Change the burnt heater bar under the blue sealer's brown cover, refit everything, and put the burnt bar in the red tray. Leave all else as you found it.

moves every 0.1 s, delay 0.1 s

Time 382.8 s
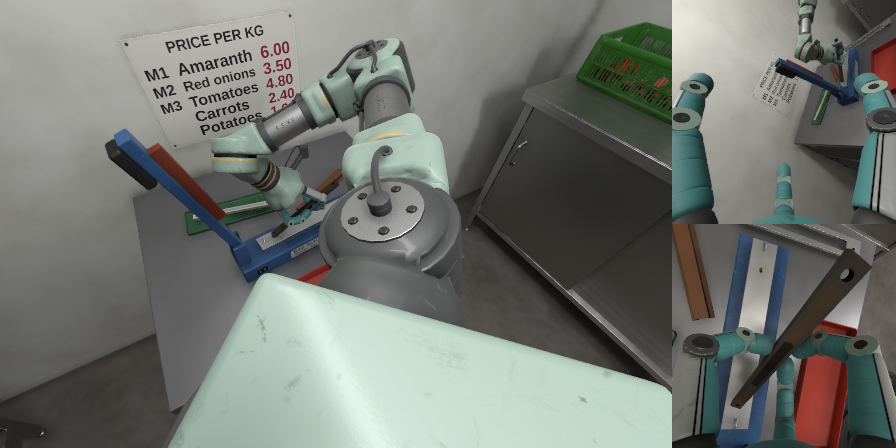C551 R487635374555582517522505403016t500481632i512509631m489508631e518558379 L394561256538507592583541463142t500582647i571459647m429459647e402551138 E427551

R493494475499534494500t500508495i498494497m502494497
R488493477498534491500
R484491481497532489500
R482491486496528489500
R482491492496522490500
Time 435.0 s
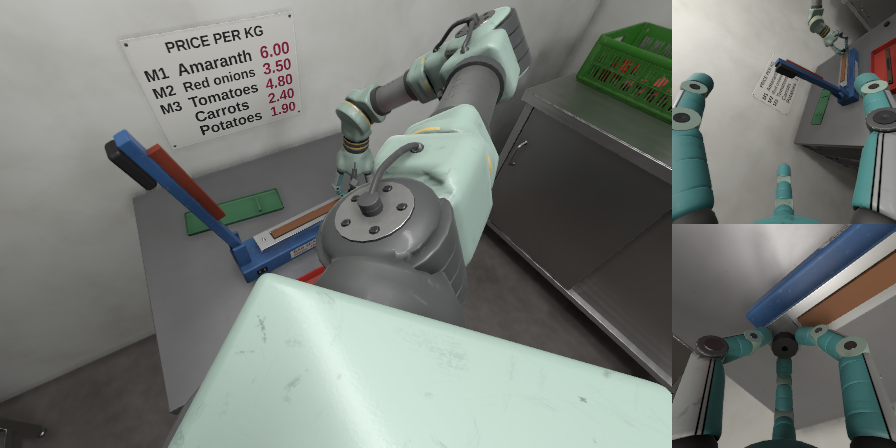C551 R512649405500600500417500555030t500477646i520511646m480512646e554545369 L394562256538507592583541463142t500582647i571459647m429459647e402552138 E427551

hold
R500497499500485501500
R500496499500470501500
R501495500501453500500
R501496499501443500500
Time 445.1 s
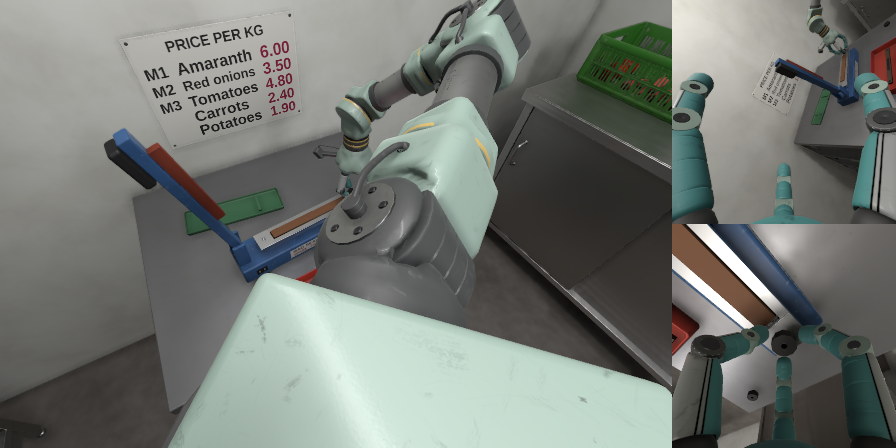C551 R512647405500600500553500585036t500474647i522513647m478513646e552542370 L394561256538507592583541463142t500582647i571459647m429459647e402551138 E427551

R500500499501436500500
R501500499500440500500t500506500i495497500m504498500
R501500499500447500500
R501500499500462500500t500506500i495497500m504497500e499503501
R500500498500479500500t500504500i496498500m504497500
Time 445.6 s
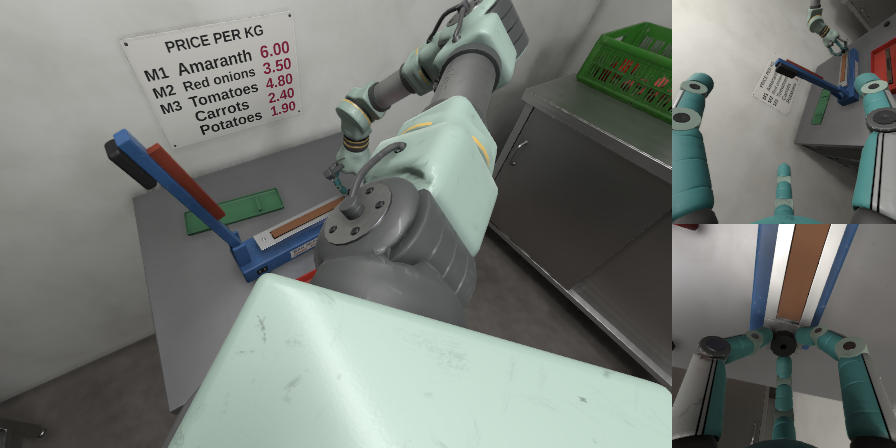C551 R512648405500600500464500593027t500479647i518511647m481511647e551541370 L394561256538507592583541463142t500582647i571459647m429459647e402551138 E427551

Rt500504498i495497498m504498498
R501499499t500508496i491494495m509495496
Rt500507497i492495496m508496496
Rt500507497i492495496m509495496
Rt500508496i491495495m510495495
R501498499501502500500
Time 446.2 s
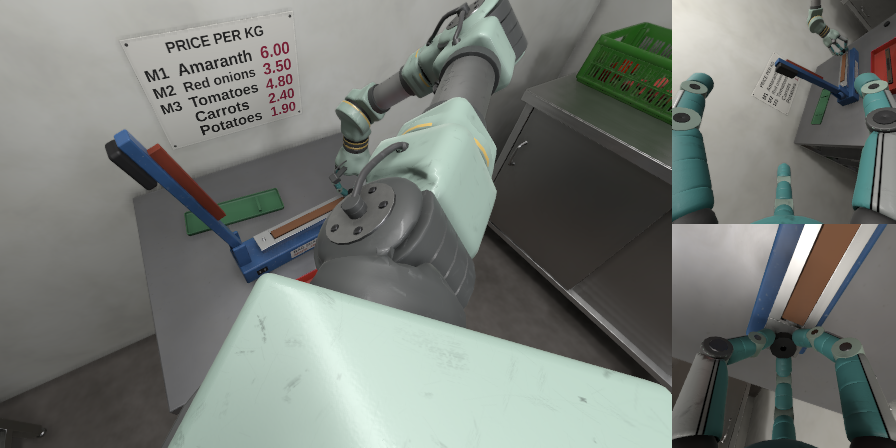C551 R512649405500600500454500589022t500481646i516509646m483510646e551542370 L394562256538507592583541463142t500582647i571459647m429459647e402552138 E427551

R501498499501514500500i491494495
R501498499500530500500
R501498499500546500500
R500498499500557500500i489496495m509493495
R501498499500562500500e501504500
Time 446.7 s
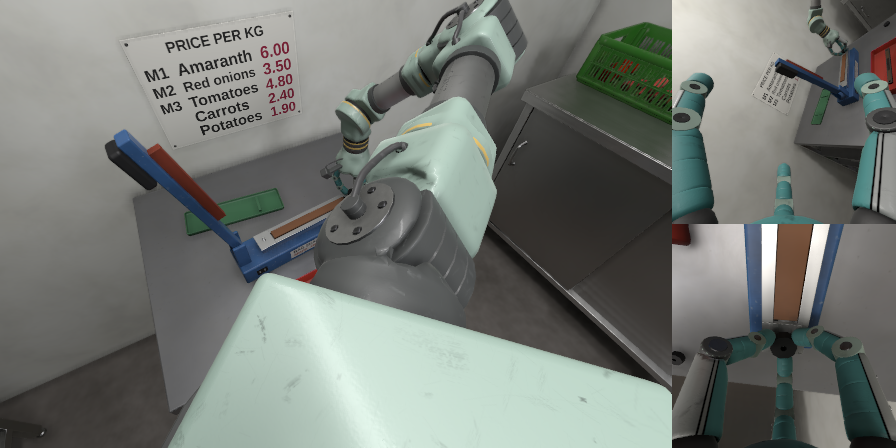C551 R512649405500600500492500600022t500481646i516508646m484510646e551542370 L394562256538507592583541463142t500582647i571459647m429459647e402552138 E427551

R501498499500564501500t500508497
R501498499500564501500t500510496i487494494m511492494
R501498499500564500500t500511495i486493492m513491493
R501498499500564500500t500512495i485493492m514491492
R501498499500564500500
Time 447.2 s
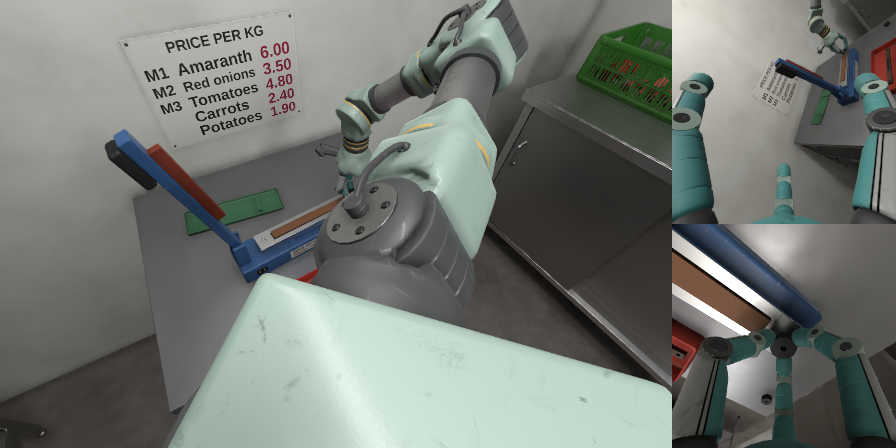C551 R512649405500600500580500561021t500481646i516509646m483510646e552543370 L394562256538507592583541463142t500582647i571459647m429459647e402552138 E427551

R501498498500565500500e502502499
R501498498500565500500
R501498498500565501500
R501498498500564500500
R501498498500564500500
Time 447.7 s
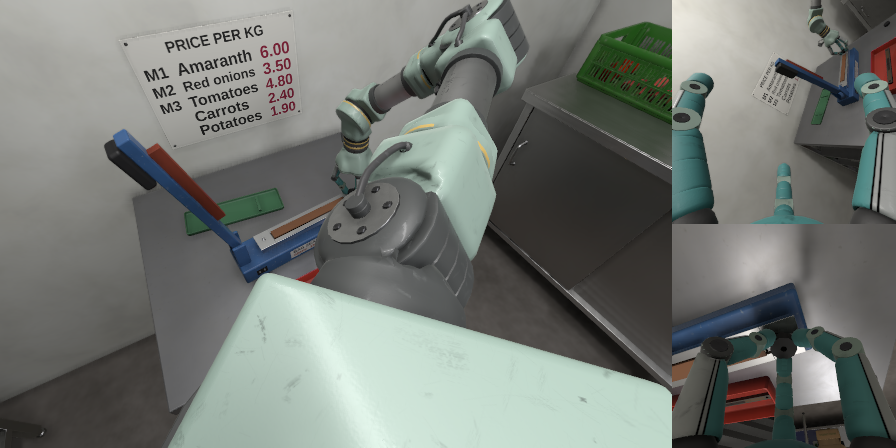C551 R512649405500600500593500464021t500482646i516509646m483510646e552543370 L394562256538507592583541463142t500582647i571459647m429459647e402552138 E427551

R501498498500564500500e501504500
R501498498500564500500
R501498498500564501500
R501498498500564501500
R501498498500565500500
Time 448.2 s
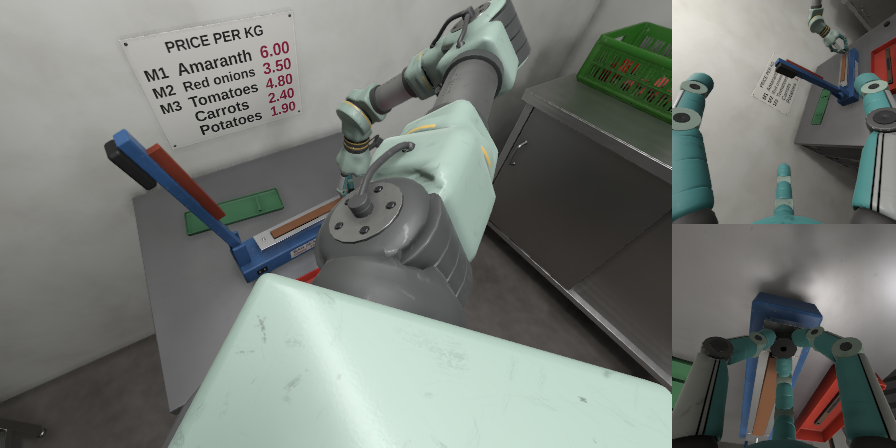C551 R512649405500600500520500402021t500482646i516509646m483510646e553543370 L394562256538507592583541463142t500582647i571459647m429459647e402552138 E427551

R500498498499565500500
R500498498499564500500e501505500
R500498498500564500500i485494493m513490492
R500498498500564500500
R500498498500564500500
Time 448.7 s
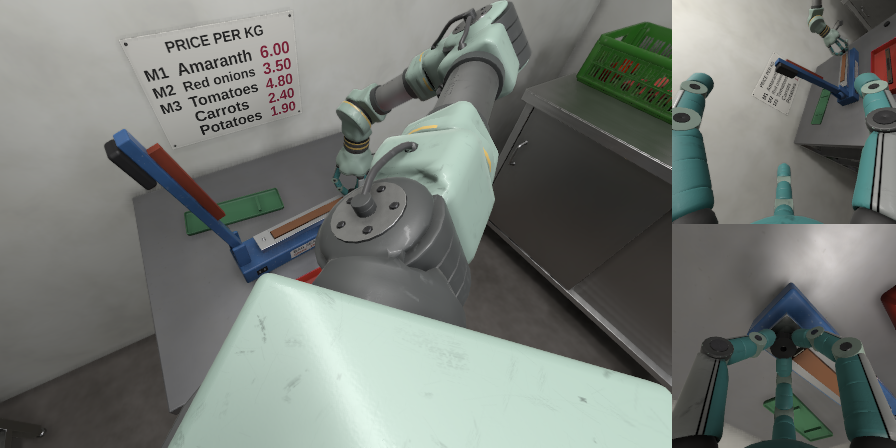C551 R512649405500600500421500439021t500482646i515509646m483509646e553544369 L394561256538507592583541463142t500582647i571459647m429459647e402552138 E427551

R500498498500564501500
R500498499500565501500
R500498499500563501500e501504500
R500498499500557500500
R500498499500547500500
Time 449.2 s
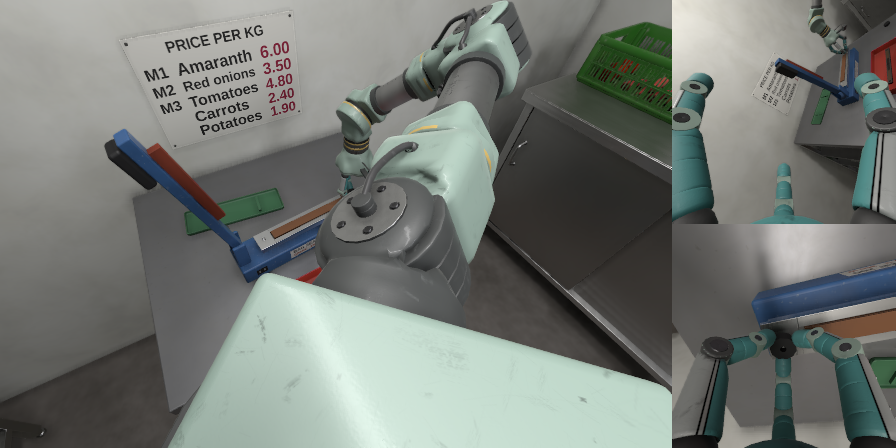C551 R512649405500600500403500523021t500482646i515509646m482509646e553544369 L394561256538507592583541463142t500582647i571459647m429459647e402551138 E427551

R501498499500529500500
R501498499500513500500
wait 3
Rt500506498i493496497m508495497
R501497499t500499500i499500500m501500500
Rt500498500i501501500m499501500
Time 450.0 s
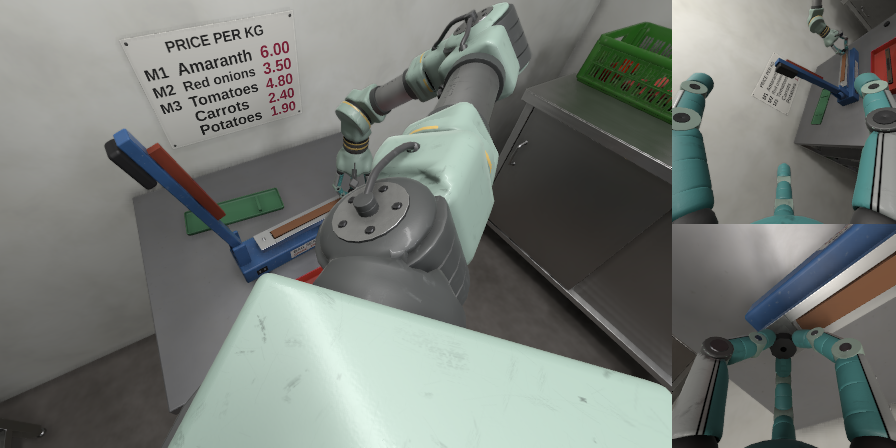C551 R512649405500600500416500555021t500482646i515510646m482509646e554544369 L394561256538507592583541463142t500582647i571459647m429459647e402551138 E427551

Rt500497500i502501500m498501500
Rt500497499i503502499m497501499
Rt500497500m497501500
Ri502501500m498501500
Rt500497500i503501500
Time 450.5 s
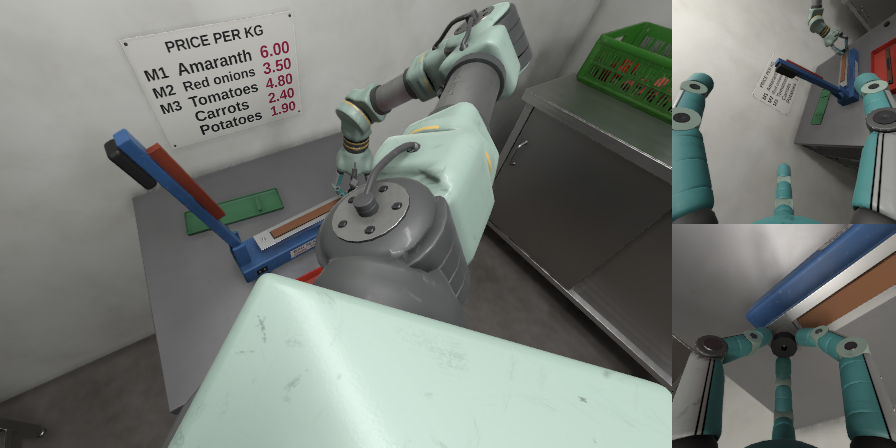C551 R512648405500600500416500554031t500477646i519512646m479511646e554544369 L394561256538507592583541463142t500582647i571459647m429459647e402551138 E427551

Rt500498500m499501500
R500497499t500498500i503501500
R500492499i502501501
R501485499
R506481496500497502500t500497501i502501501m498502501
R514482492499490506500i502501500
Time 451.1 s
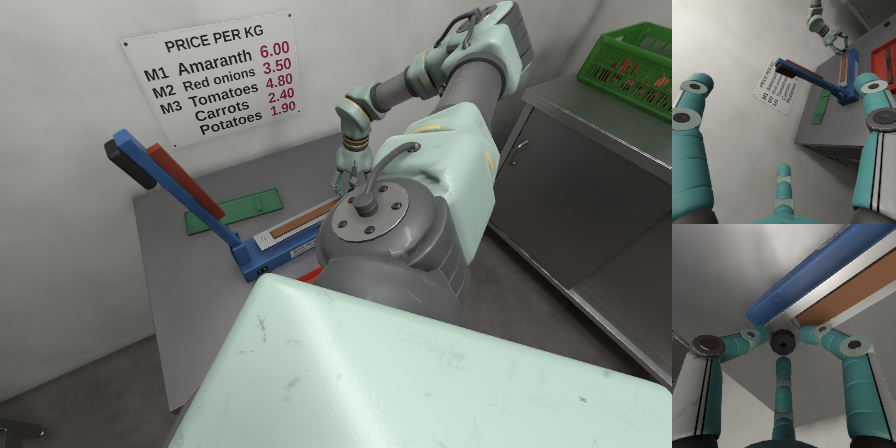C551 R512645405500600500416500554035t500474646i522513647m478512646e556543368 L394561256538507592583541463142t500582647i571459647m429459647e402551138 E427551

R521488488499482512500
R527495487499476518500e537502476
R529499486499474522500
R528502487500472525500
R527503488503471525500e538532469
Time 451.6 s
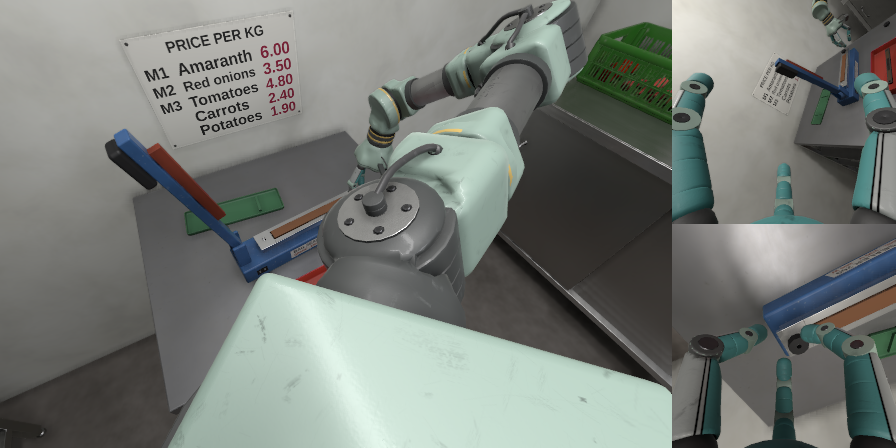C551 R520642401481598496406483530040t500472647i524514647m476514647e569542360 L394561256538507592583541463142t500582647i571459647m429459647e402552138 E427551

R526505487507469524500e534539467
R527506485511466523500e529541468
R530507483517461519500
R534509481523455514500
R536509480528452508500
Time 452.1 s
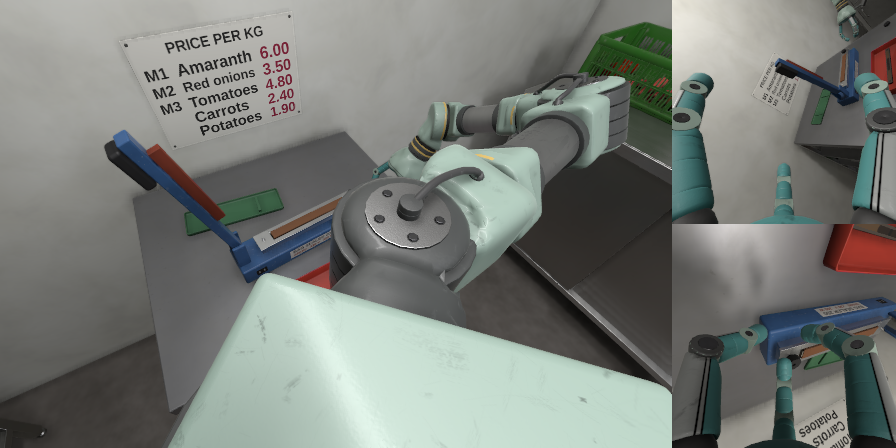C551 R531645394451586488416449480040t500472647i524514647m476514647e583558345 L393562256538507592583541463142t500582647i571459647m429459647e401552138 E427551

R537510479529450503500
R534510480527453495500e512496483
R530509482525458487500e510486487
R526508484521463481500e506476494
R524507485518466477500e500469503
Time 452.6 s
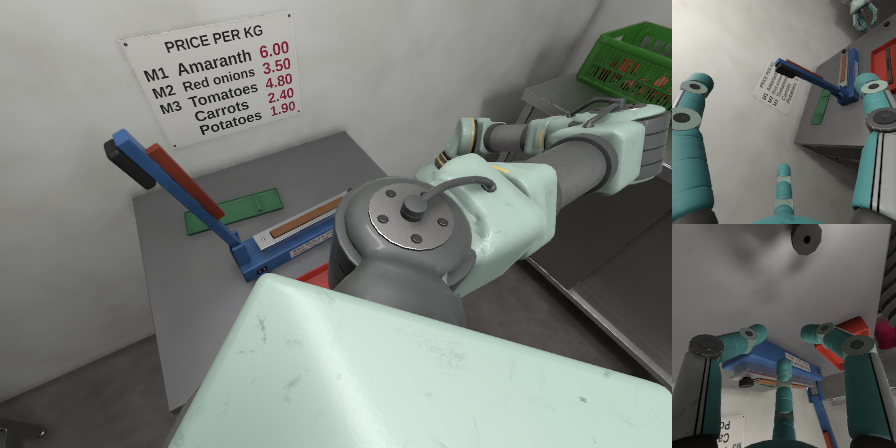C551 R547650386459590489459471414040t500472647i524514647m476514647e590559336 L393561256538507592583541463142t500582647i571459647m429459647e401551138 E427551

R524509485514468476500e496469508
R524510485511470477500
R522511486508475482500
R518510489504482489500
R512506492502490495500
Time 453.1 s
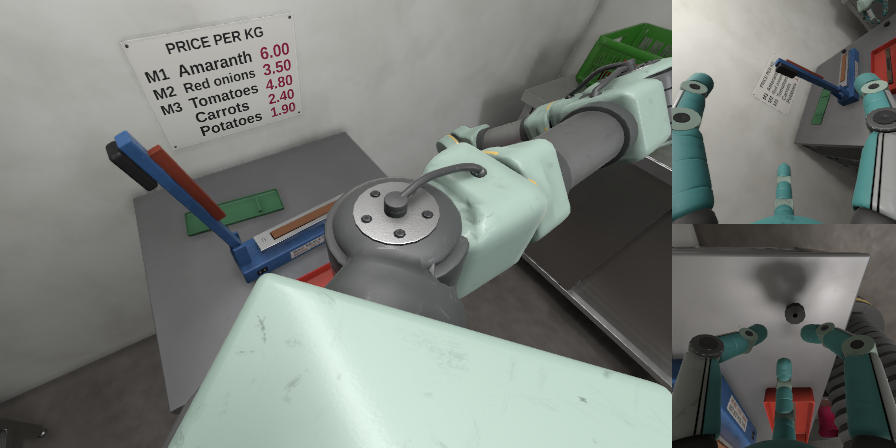C551 R559656380495600499502499400040t500472647i524514647m476514647e589547339 L393562256538507592583541463142t500582647i571459647m429459647e401552138 E427551

hold
hold
R501499499500500500500
hold
hold
R500500499
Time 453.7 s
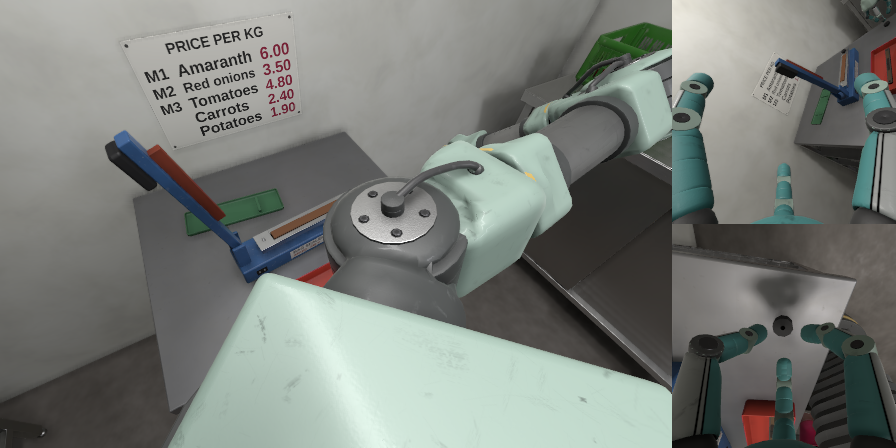C551 R562658378500600500511500401040t500472647i524514647m476514647e588546339 L393562256538507592583541463142t500582647i571459647m429459647e401552138 E427551

R501503499
R501509499
R501515499
R500519500
R500521500
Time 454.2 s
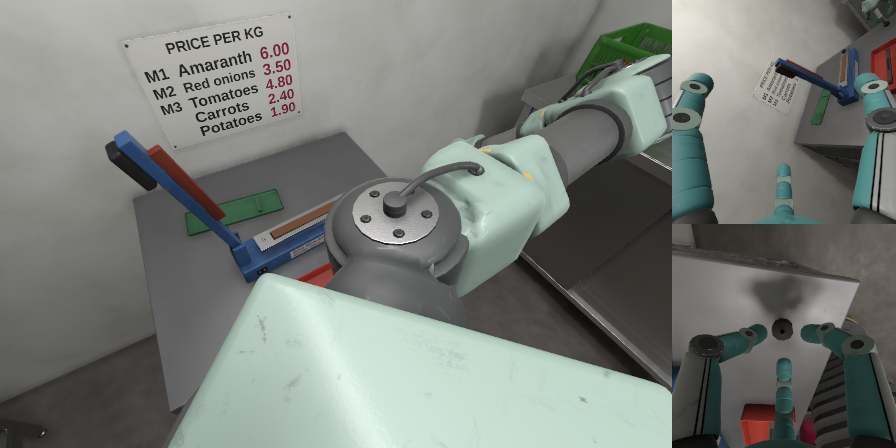C551 R562661378500600500511500401040t500472647i524514647m476514647e588549340 L393562256538507592583541463142t500582647i571459647m429459647e401552138 E427551

R500518500e497517504
R500513499e499513501
R501507499
R501501498
hold
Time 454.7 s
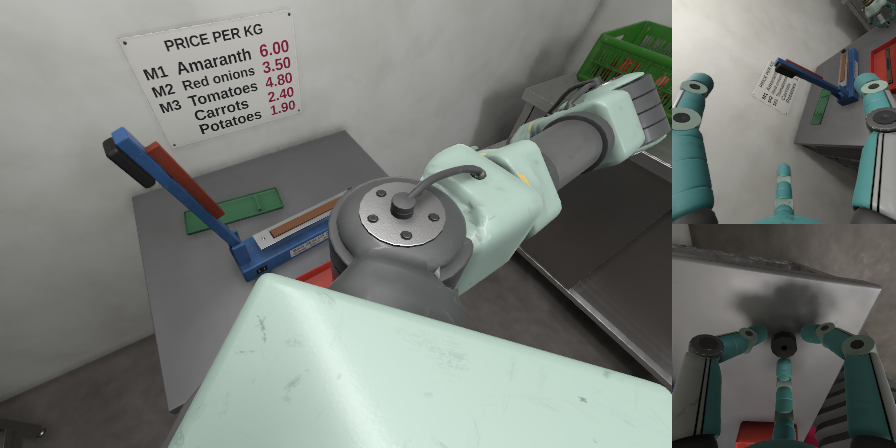C551 R562667379500600500511500401040t500472647i524514647m476514647e587554341 L393561256538507592583541463142t500582647i571459647m429459647e401551138 E427551

Rt500502500i499499500m501499500
Rt500506500i496497500m505497500
hold
Rt500506500i496498500m505497500
Rt500506500i495498500m505497500
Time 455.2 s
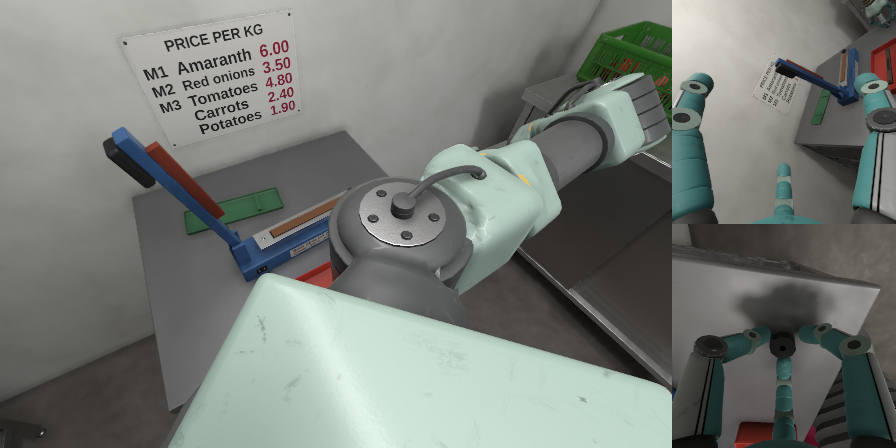C551 R562667378500600500511500401031t500477647i521512647m480512647e587554341 L393561256538507592583541463142t500582647i571459647m429459647e401551138 E427551

Ri495498500
Rt500502499i498499499m502498499
Rt500505497i495497497m507495496
Rt500508496i492495495m510493494
Rt500507497i494496497m509494496
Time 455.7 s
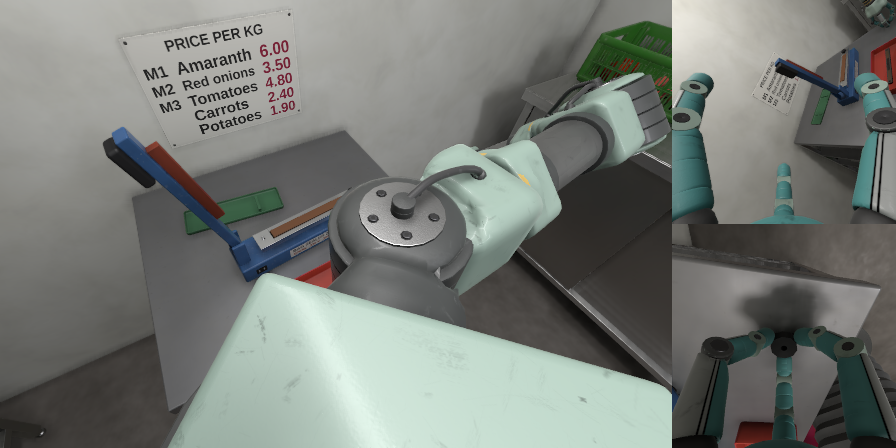C551 R562667378500600500511500401024t500481647i517510646m483510647e587554341 L393561256538507592583541463142t500582647i571459647m429459647e401551138 E427551

Rt500508496i492495496m510493494
Rt500510496i490495496m512492494
Ri490494495
Rt500510496m512492494
hold
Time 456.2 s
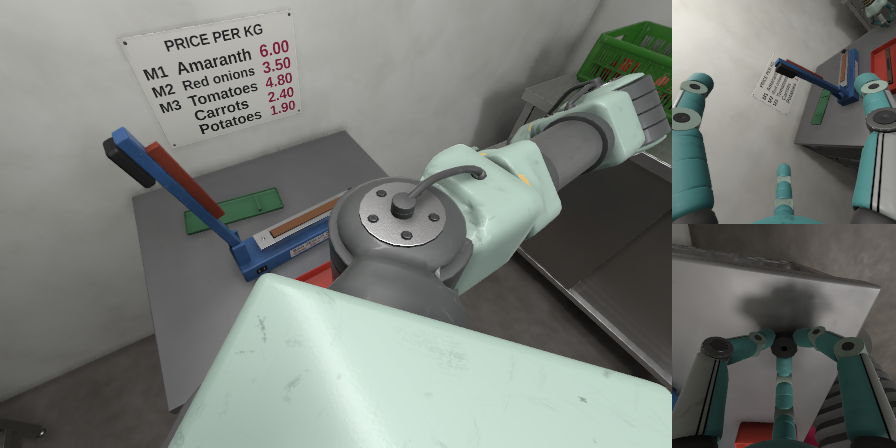C551 R562667378500600500511500401022t500481646i516510645m484510646e587554341 L393561256538507592583541463142t500582647i571459647m429459647e401551138 E427551

hold
hold
R501499499
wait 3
R500493499
R499487499500499500500
R493483498500496501500
R484481497500492503500
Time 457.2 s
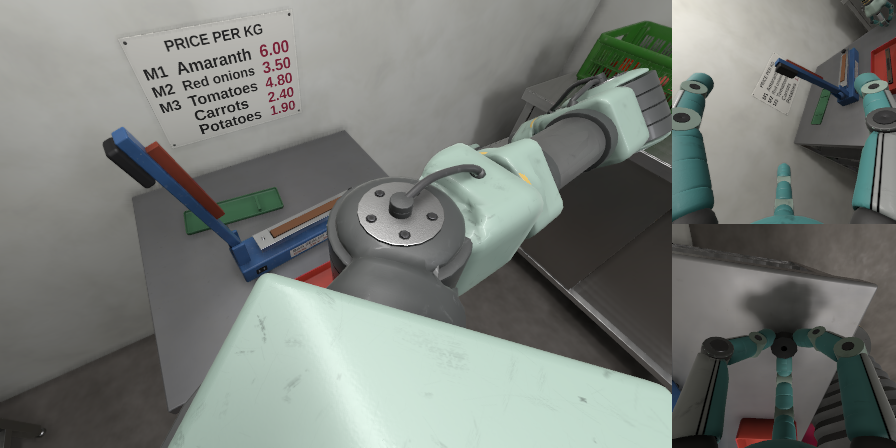C551 R561664378500600500512500401022t500482646i516510645m484510646e587551341 L393561256538507592583541463142t500582647i571459647m429459647e401551138 E427551

R471480496499486509500
R461480495498481516500i491495496m511492494e503498494
R455481495499476522500e509509487
R454483494501473526500
R454484495504472528500t500510495i490494495m512491493
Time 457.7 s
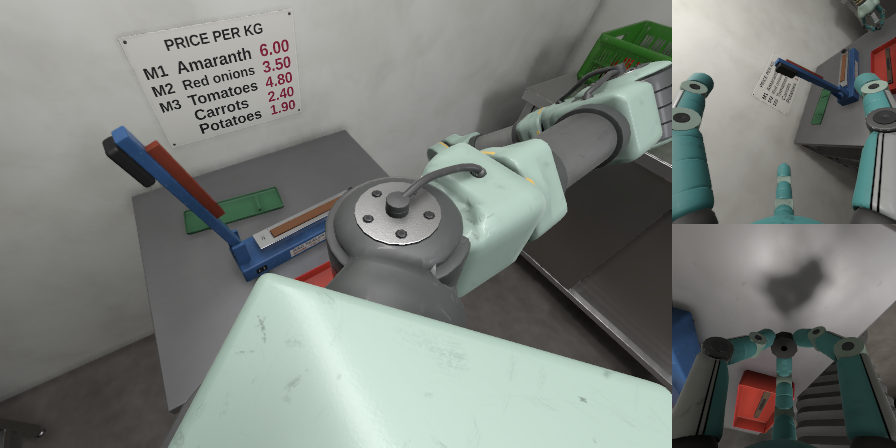C551 R546656377480598496537504407022t500482646i516510645m484510646e588549339 L393560256538507592583541463142t500582647i571459647m429459647e402551138 E427551

R454485494507470528500t500512494i488493494m514490492
R450485494511467526500t500509496i491495496m511491494
R445485493516464522500t500510495i489494495m512491493
R439484493521460516500t500512495i487493494m515489492e492521508
R434484492525458510500t500514493i486492492m516489490
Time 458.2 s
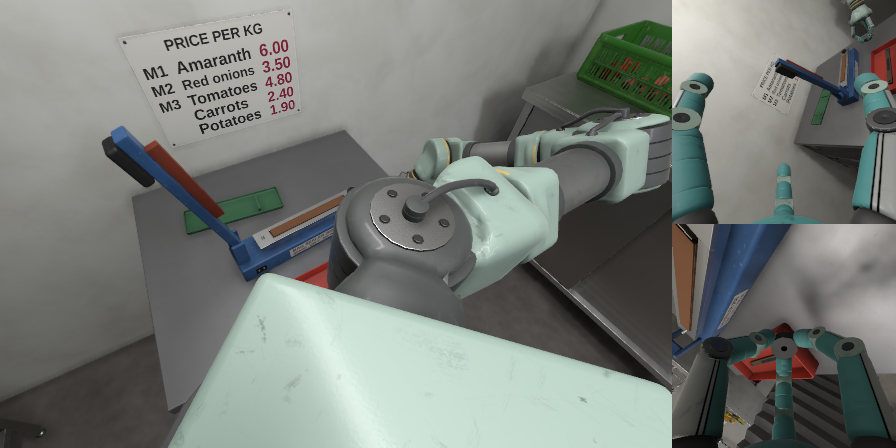C551 R521650374447584489570537439022t500482646i516510645m484510646e591561334 L393560256538507592583541463142t500582647i571459647m429459647e401551138 E427551

R432483492528457505500i485491492m517488490
R433484491528458501500e468491544
R438485492525461494500e459481552
R442487492522465487500t500512495i488493494m515490492e445477559
R445488492519468481500t500510496i491494496m512492494e430477562
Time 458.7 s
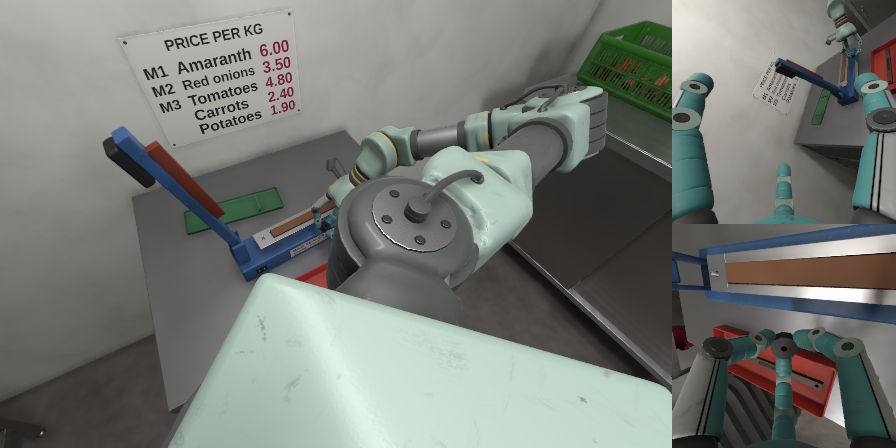C551 R492643371453588490587548512021t500482646i516510645m484509646e580561349 L393560256538507592583541463142t500582647i571459647m429459647e401551138 E427551

R447490492516470478500e420484558
R447490493514472476500
R447492493511474476500
R449494493508477480500
R455496493505481486500
